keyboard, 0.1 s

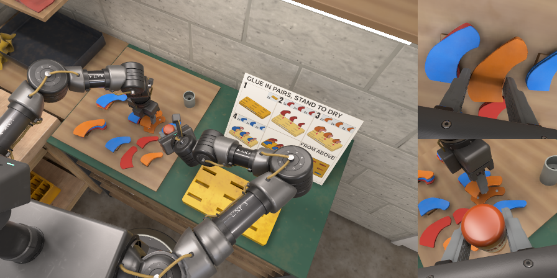R -136 957 501, -42 64 64, 84 0 55, 39. L -235 1057 614, 0 100 0, 87 0 -49, 45. Base. Camera 1116, 1 90 44, 100 -1 0

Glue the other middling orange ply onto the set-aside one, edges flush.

R> x10 L> d1 f10 s2 x6
